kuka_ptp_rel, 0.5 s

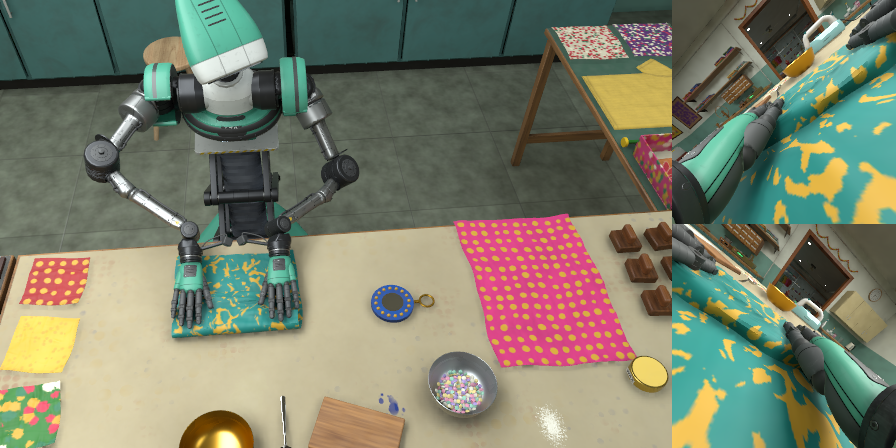R joints 97 33 -106 88 14 -52 95, 710 -99 828, 47 0 -88, 88 0 47, 30, tips 56 104 74, 27 144 97, 4 154 101, -18 145 97, -40 122 85. L joints 56 27 -49 89 0 -55 54, 708 114 827, 47 0 -88, -88 0 -47, 29, tips 54 -104 75, 27 -143 98, 4 -153 102, -17 -144 99, -40 -123 85. Torso joints 175. Base. Camera 1689 161 2270, -66 8 -75, 10 100 1

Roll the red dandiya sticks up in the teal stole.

R: PTP_REL {A1 0.13, A2 3.19, A3 -0.30, A4 7.31, A5 -1.71, A6 -4.07, A7 1.46}
R: GRIP(30.7)
L: PTP_REL {A1 -2.57, A2 3.49, A3 -0.62, A4 7.39, A5 -0.79, A6 -3.23, A7 2.26}
L: GRIP(30.2)
L: SET_thumb({thumb_x 1.0, thumb_y 0.2, thumb_z 0.1})
L: SET_index({index_x -0.4, index_y -1.2, index_z -1.4})
L: SET_middle({middle_x 0.0, middle_y -0.4, middle_z 0.5})
L: SET_ring({ring_x -0.1, ring_y 1.4, ring_z 0.9})
